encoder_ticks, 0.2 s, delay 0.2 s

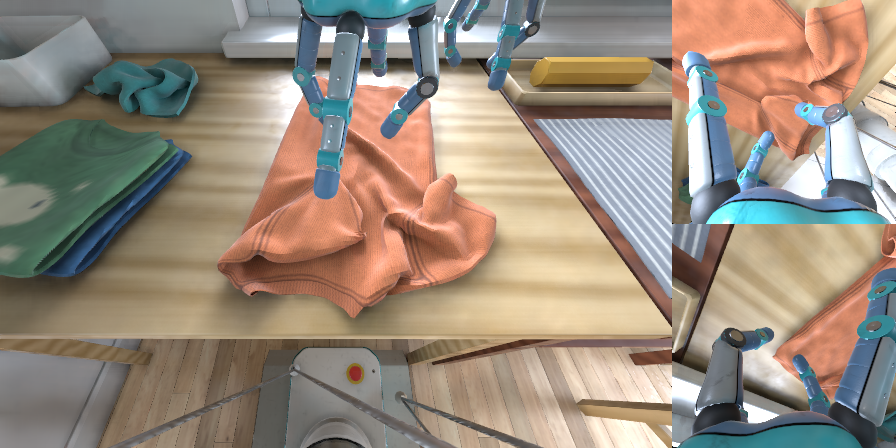R joints 68 41 -62 83 76 -90 -29, 521 -190 93, -1 0 -100, 15 99 0, 34, tips 0 -24 123, 96 0 108, 0 24 123, -94 0 111. L joints 96 22 -90 102 -88 69 -8, 345 -21 113, -3 -4 -100, -29 -96 5, 37, tips 0 25 124, 90 0 114, 0 -25 124, -96 0 109. Torso joints 399. Base. Head 0 56. Camera 149 0 239, 56 0 -83, 0 -100 0
2826,2510,1341,2990,2917,1021,1722,34,0,-24,123,96,0,108,0,24,123,-94,0,111,3140,2298,1020,3214,1048,2838,1953,37,0,25,124,90,0,114,0,-25,124,-96,0,109,399,0,0,2048,2049,2685

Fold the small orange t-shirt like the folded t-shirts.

2844,2448,1333,2886,2904,1043,1676,35,0,-24,123,96,0,109,0,24,123,-96,0,109,3131,2181,1033,3139,1034,2815,1922,37,0,25,124,94,0,110,0,-25,123,-96,0,109,399,0,0,2048,2049,2685
